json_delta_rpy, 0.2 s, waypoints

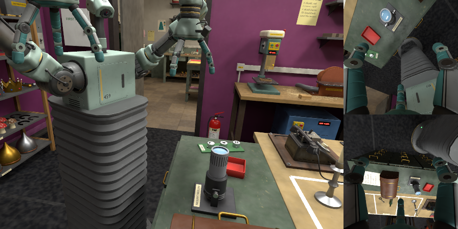R 342 -374 514, 0 0 -100, 0 100 0, 142, tips 0 -82 147, 71 41 147, -71 41 147. L 454 -22 458, 0 0 -100, 0 -100 0, 142, tips 0 82 147, 71 -41 147, -71 -41 147. Base. Camera 792 -657 566, -49 80 -35, 85 53 4

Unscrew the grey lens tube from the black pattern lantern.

{"right": {"position": {"x": -1.8, "y": 1.1, "z": 1.2}, "rotation": {"roll": -0.1, "pitch": -0.2, "yaw": 0.0}, "grip": 0.95, "thumb": {"thumb_x": 0.0, "thumb_y": 10.0, "thumb_z": 0.0}, "index": {"index_x": -8.0, "index_y": -5.0, "index_z": 0.0}, "middle": {"middle_x": 8.0, "middle_y": -5.0, "middle_z": 0.0}}, "left": {"position": {"x": -0.4, "y": 6.1, "z": -3.3}, "rotation": {"roll": 0.0, "pitch": 0.0, "yaw": 2.9}, "grip": 0.95, "thumb": {"thumb_x": 0.0, "thumb_y": -10.0, "thumb_z": 0.0}, "index": {"index_x": -9.0, "index_y": 5.0, "index_z": 0.0}, "middle": {"middle_x": 9.0, "middle_y": 5.0, "middle_z": 0.0}}, "base": {"forward": 1.0, "left": -0.5, "turn_left": 0.0}}
